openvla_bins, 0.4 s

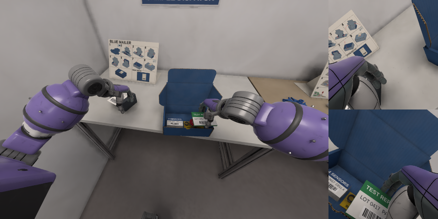R 185 37 502, -1 63 78, -3 -78 63, 69, tips 15 4 124, 24 88 125, 6 89 125, -10 43 56. L -181 -22 524, 0 68 73, -23 71 -66, 63, tips 15 -7 124, 24 -86 125, 6 -85 126, -10 -40 66. Base. Head 12 47. Camera 1382, 0 -68 -73

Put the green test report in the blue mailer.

63 114 150 118 136 134 144 128 128 128 128 128 128 128 128 128 128 128 128 128 128 128 128 128 128 169 128 128 128 128 128 128 128 128 128 128 128 128 128 128 128 128 128
